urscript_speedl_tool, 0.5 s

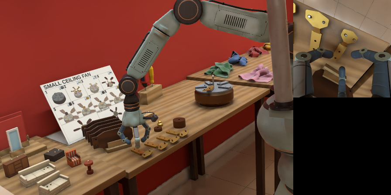R -102 576 1291, 0 100 0, -78 0 -63, 48, tips 0 -32 133, 28 16 133, -28 16 133. Base. Camera 617, -3 29 96, 99 11 0

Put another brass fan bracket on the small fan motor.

speedl(in_tool([-0.010, -0.001, 0.070, 0.00, 0.00, 0.00]), a=5)
rq_move(168)
set_thumb([0.000, 0.000, 0.000])
set_index([0.000, 0.000, 0.000])
set_middle([0.000, 0.000, 0.000])
set_base([0.000, 0.000, 0.000])
